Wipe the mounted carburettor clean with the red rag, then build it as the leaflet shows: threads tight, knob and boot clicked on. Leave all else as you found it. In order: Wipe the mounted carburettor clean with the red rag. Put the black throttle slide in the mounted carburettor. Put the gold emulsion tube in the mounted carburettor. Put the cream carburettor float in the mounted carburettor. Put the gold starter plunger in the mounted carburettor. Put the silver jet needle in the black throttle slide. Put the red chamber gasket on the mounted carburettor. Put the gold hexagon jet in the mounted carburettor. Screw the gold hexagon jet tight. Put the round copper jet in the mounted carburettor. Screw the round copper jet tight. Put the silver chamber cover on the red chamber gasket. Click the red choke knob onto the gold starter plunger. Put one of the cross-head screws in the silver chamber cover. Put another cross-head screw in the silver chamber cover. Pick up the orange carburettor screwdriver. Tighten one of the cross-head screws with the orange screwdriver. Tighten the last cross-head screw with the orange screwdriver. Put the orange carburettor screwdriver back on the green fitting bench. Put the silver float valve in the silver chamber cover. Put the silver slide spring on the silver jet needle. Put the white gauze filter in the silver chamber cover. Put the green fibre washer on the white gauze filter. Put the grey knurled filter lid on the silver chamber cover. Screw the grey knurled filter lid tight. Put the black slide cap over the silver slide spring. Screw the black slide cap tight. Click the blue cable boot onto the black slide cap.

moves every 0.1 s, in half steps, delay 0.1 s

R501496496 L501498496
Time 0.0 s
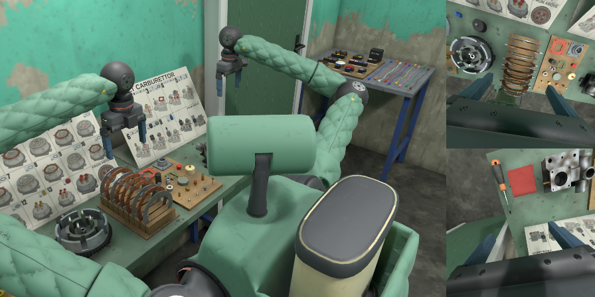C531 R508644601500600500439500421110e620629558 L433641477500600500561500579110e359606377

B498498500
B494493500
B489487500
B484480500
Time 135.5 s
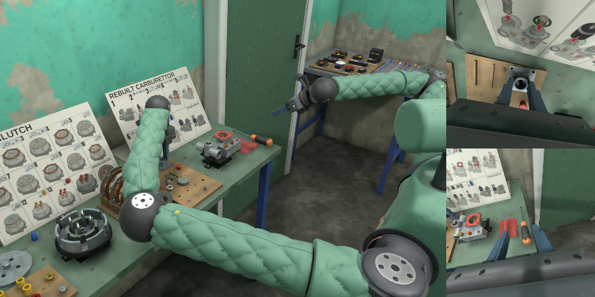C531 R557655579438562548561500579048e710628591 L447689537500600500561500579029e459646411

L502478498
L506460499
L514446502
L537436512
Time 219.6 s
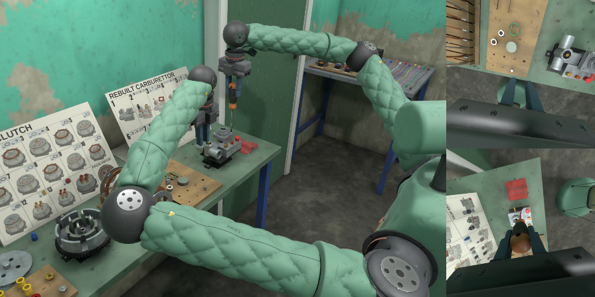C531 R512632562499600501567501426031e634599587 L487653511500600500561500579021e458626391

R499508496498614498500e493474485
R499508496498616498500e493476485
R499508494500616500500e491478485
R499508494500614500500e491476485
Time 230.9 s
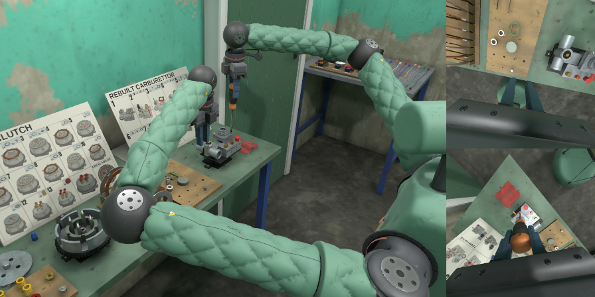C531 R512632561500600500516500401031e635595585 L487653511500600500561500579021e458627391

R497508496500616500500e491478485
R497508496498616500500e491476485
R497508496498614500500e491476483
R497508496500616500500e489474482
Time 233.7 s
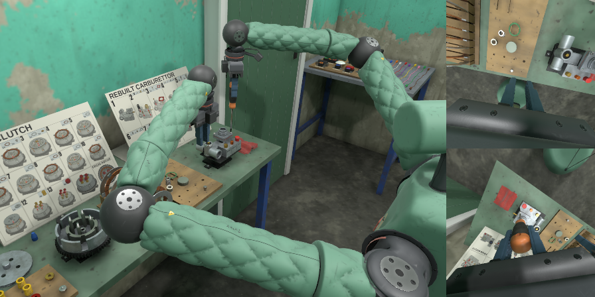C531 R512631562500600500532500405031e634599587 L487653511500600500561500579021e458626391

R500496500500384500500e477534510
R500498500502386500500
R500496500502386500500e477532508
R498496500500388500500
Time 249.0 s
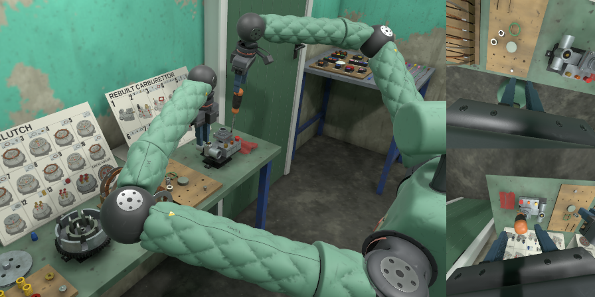C531 R516622552489597520463515408056e641585581 L487653511500600500561500579021e458627391

R497546507
R497542507
R497534505
R498520500
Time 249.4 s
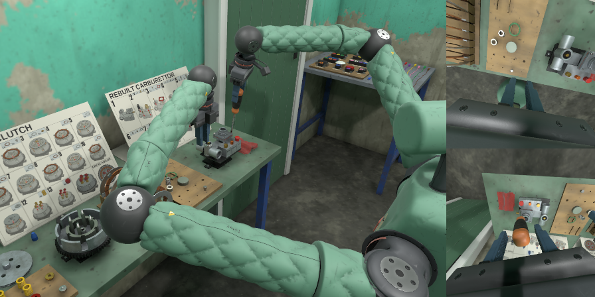C531 R515632554489597520463515408056e641589583 L487653511500600500561500579021e458626391

hold
hold
R502496498500500500460
R502496498500500500460
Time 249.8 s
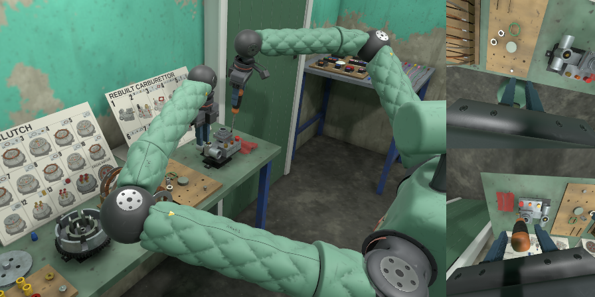C531 R515633554489597520463515408056e641589583 L487653511500600500561500579021e458626391

R500496498500500500460
R500496498500500500460
R501498496500500500469
R501498496
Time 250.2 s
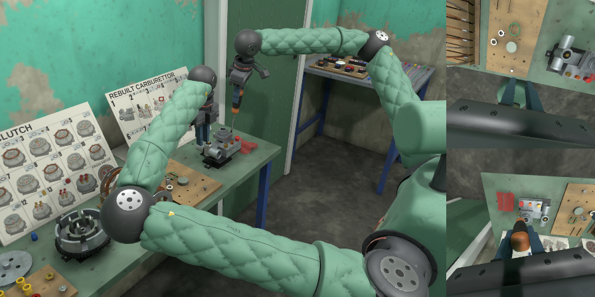C531 R515633554489597520463515408029e641589583 L487653511500600500561500579021e458626391

hold
hold
R502488498 L502520489
R498476502498500498500 L504546479
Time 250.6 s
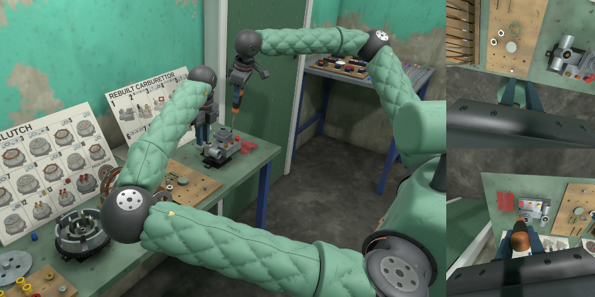C531 R515632554489597520463515408029e641589583 L487655510500600500561500579021e457627390

R487454521484502491500e471502495 L507570470
R481442540471498485500e457508495 L507584468
R493456550480476491500e477522508 L506592466
R513480551498452502500e510532521 L509590468
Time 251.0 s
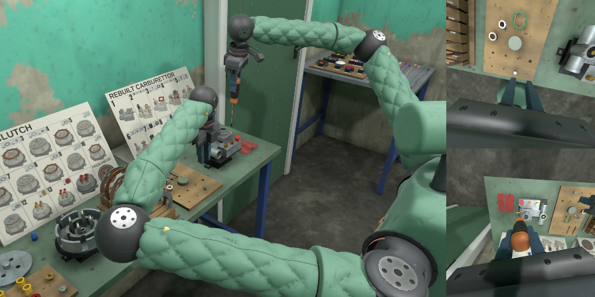C531 R512623561496600506470504405029e638590583 L488673504500600500561500579021e455637384

R532498545516432511500e541538527 L510568474
R542508543527420516500e560544532 L507548484
R546516543535416514500e571548532 L505524491
R546522541539416511500e570548528 L502506498
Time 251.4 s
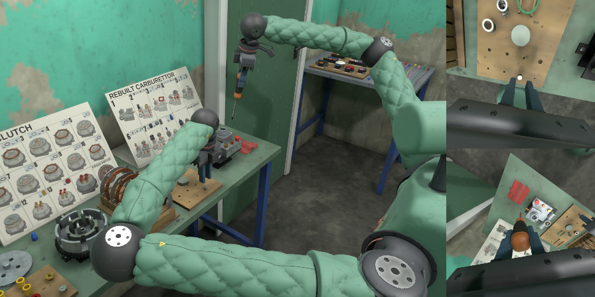C531 R520625572480597517524521405029e652598589 L489684500500600500561500579021e454643380

R543530537542420507500e572552526
R540534533548422506500e575554523
R535538528551426503500e570552518
R532542523555430500500e566552515 L499498496
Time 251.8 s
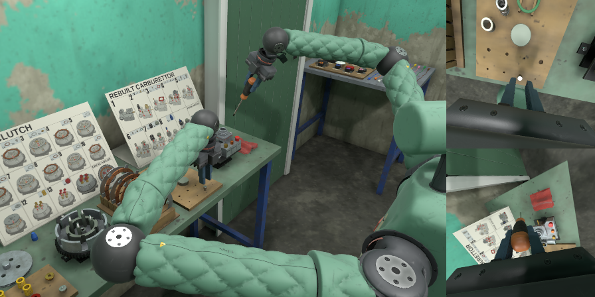C531 R529633580461586532568550447029e670609594 L489685501500600500561500579021e454643380

R530550519559434498500e563554513
R531558517562436497500e569558510
R533560516564440495500e566560507
R533564516568446492500e562558503
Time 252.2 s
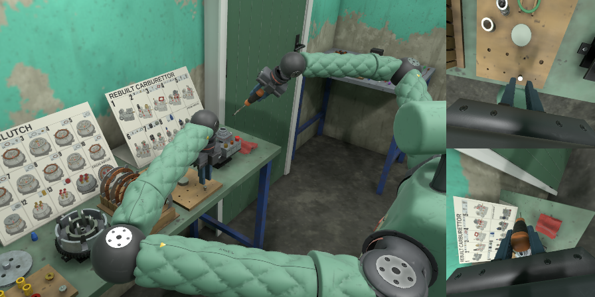C531 R535646584444569545580559510029e687621596 L489685501500600500561500579021e454643380

R529566513570452492500e557556502
R526572510570460496500
R521576506565470501500
R519580503564478505500
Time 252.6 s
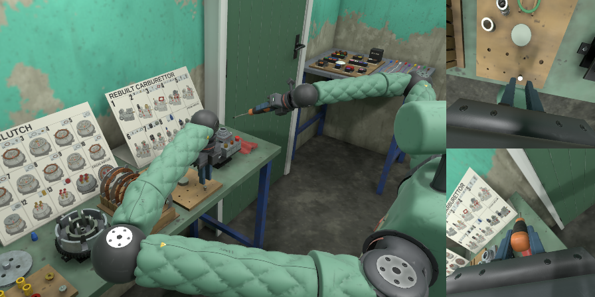C531 R541662587430545556571538559029e699634596 L489685500500600500561500579021e454643380

R516572499564482505500
R513562496562486505500
R511562496556490506500e495542505
R511566496545494504500e487536506
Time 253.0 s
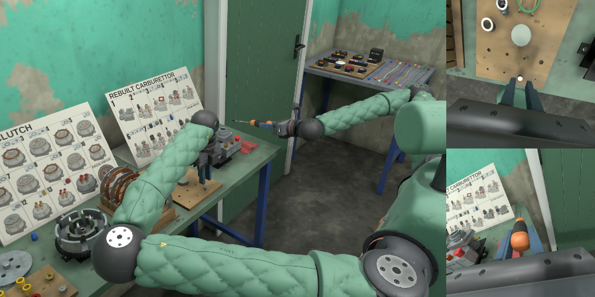C531 R544678588423515562563509577029e703646596 L489685501500600500561500579021e454643380

R509564494529498503500e483530509
R507556495e479522508
R504542497e483514507
R502528498e487508506
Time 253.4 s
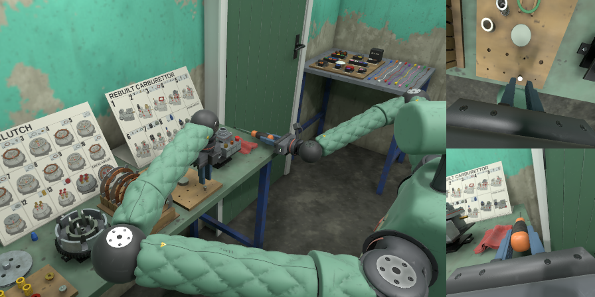C531 R546691587422506562562500578029e701651597 L489685501500600500561500579021e454643380

R500514498e485504505
hold
hold
hold
hold
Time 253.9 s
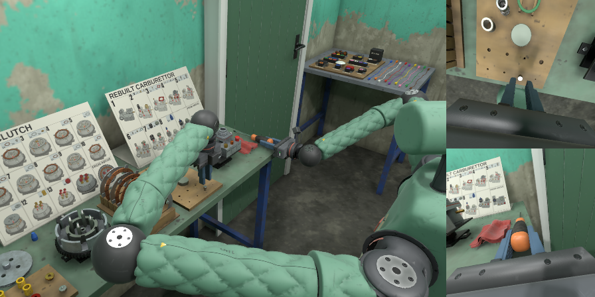C531 R546693587422506562562500578029e700651597 L489685501500600500561500579021e454643380

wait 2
R500494498 L499496496
hold
R500496498
hold
R500496498502498500517
L502506498
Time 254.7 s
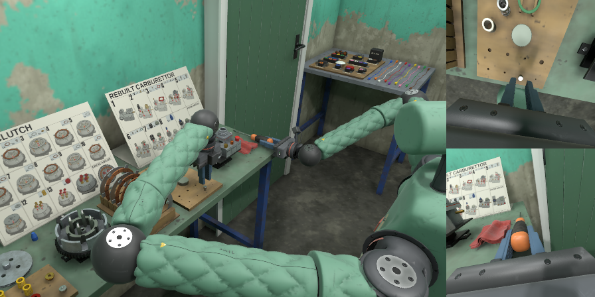C531 R545693587422506562562500578029e700651597 L489685500500600500561500579021e454643380

R502496498500500500500 L502522498
R502486498 L500530498
R501470496 L499528496
R503452495 L501518496
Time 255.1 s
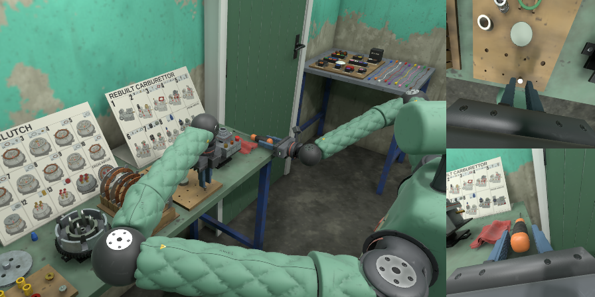C531 R545691587422506562562500579046e701651597 L489690501500600500561500579021e453646379

R505438495 L502506498500500500479
R503440495
R501456496e500484500
R501472496
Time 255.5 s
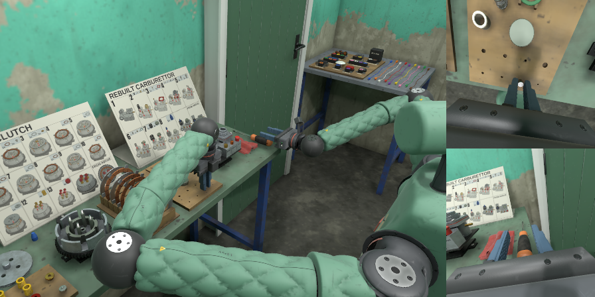C531 R546680587422506562562500579046e705648596 L489691500500600500561500579011e453647380

R501486496
hold
hold
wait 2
R498494502492500491500 L500484498
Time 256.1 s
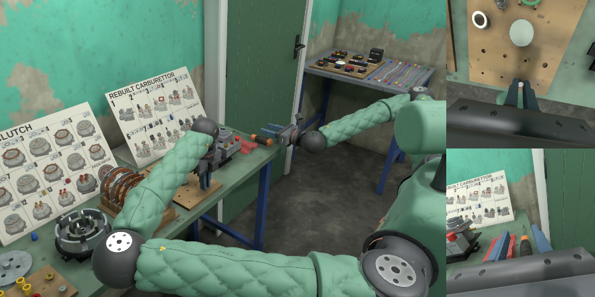C531 R546678587422506562562500579046e705647595 L489691500500600500561500579011e453647380

R499492504484500480500 L500470500
R501490506477500472500 L505454515
R501488508471500464500 L510444535e509470549
R501486508469500461500e482452499 L517446562
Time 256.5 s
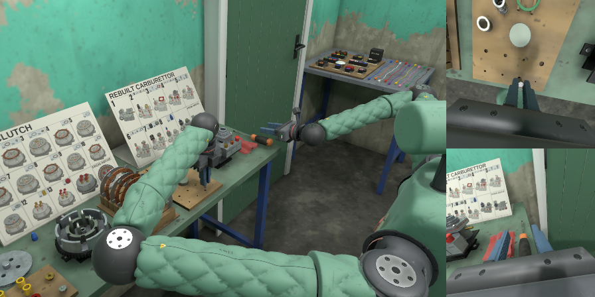C531 R546677588424527560562500578046e706643595 L489684503500600500561500579011e454642384

R501486506469500461500e474444501 L521450586
R501488504469500461500 L525454595
R505490503469500461500 L524456591
R504484501469500461500 L525452593
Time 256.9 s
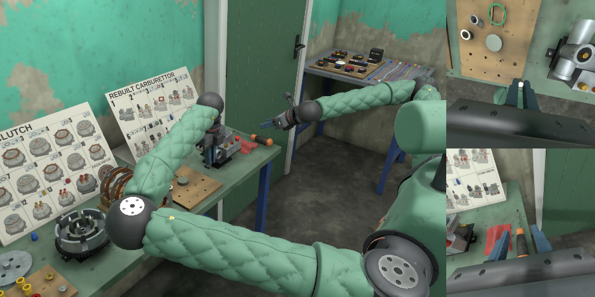C531 R546675590437560550562500579046e702632594 L494674522501600499561500579011e459635404

R504482501468500459500 L525452593
R507484503468500459500 L525454593
R506484501469502461500e444456504 L523454593
R506484501469502463500e440456503 L524454591
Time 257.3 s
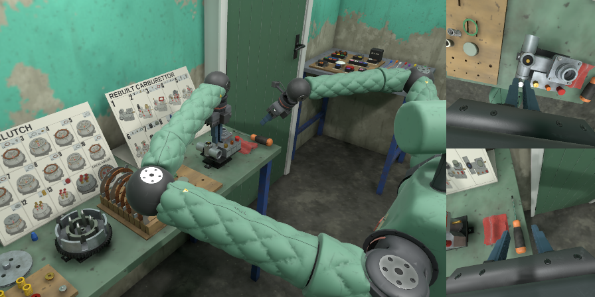C531 R547672592459585532562500579046e693622595 L499665543501600499561500579011e467630425

R506480501469500461500e434462504 L524456587
R508480501469500461500e434468504 L517480564
R508480499471500462500e431472502 L511504537
R504480497476500470500e440478503 L502508514
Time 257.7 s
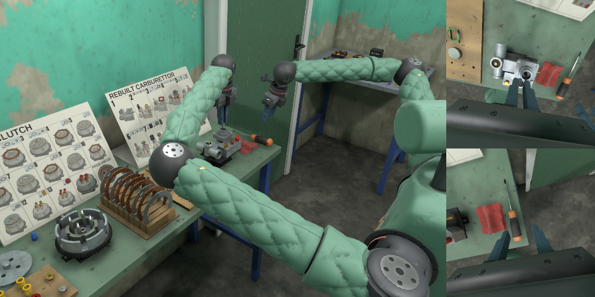C531 R549669593486598511562500579046e681614595 L503659560500600499561500579011e475627439

R504486497484500478500e454488502 L500502500
R504490497492500489500
R504494497497500496500
hold
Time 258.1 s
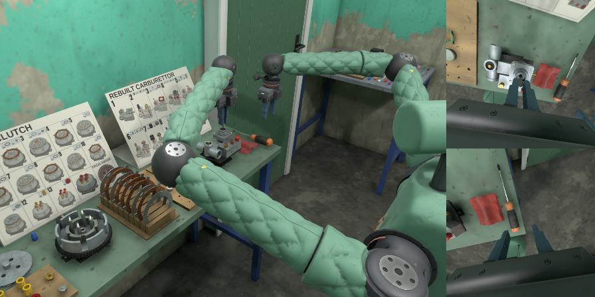C531 R549667593500600500562500579046e676612594 L503661561500600500561500579011e475627439

hold
hold
hold
R499498496
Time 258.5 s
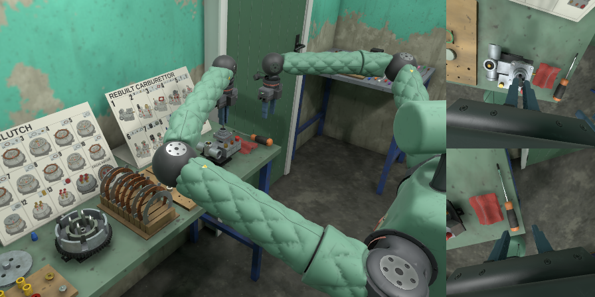C531 R549667593500600500562500579046e676612594 L503660561500600500561500579011e475627439

L499496496
hold
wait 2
L502498498
L502504498
